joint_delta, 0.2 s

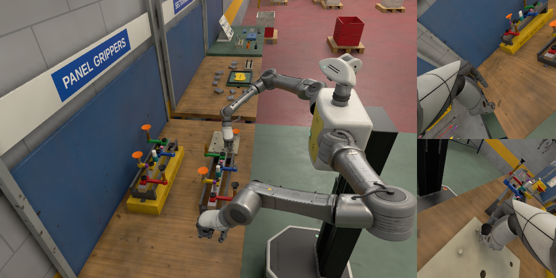R joints 58 66 -80 94 123 -53 -84, 552 -306 37, 0 0 -100, -22 98 0, 4, tips 16 35 133, 18 63 135, 7 48 72, -10 44 64. L joints 97 117 -105 121 94 -41 11, 502 551 333, 0 0 -100, -98 20 0, 26, tips 14 -21 134, 16 -80 136, 7 -47 80, -11 -44 71. Torso joints 844. Base. Camera 372 1093 1134, 18 -79 -58, -98 -19 -5

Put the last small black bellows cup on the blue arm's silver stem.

R506509503511501495508496t502518494i502482492m500500497r500501499 L500500500500500500500501t500500500i499500500m500500500r500500500
